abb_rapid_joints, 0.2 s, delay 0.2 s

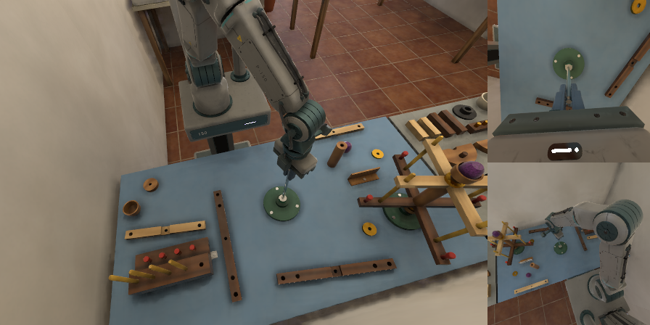R joints 0 25 26 112 -16 47 -77, 488 169 234, 1 -1 -100, 93 37 0, 10. Torso joints 551. Base. Camera 767 -11 799, -53 9 -84, 24 97 -5
MoveAbsJ [-0.4,24.9,26.3,111.7,-15.5,46.6,-76.5], vmax, fine, tool0;
g_MoveTo 9.5;
Set_torso [550.8];
Set_base [0.0,0.0,0.0];

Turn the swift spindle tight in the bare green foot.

MoveAbsJ [-9.7,23.2,14.4,112.1,-8.1,45.1,-30.5], vmax, fine, tool0;
g_MoveTo 0.0;
Set_base [-0.1,0.0,0.0];
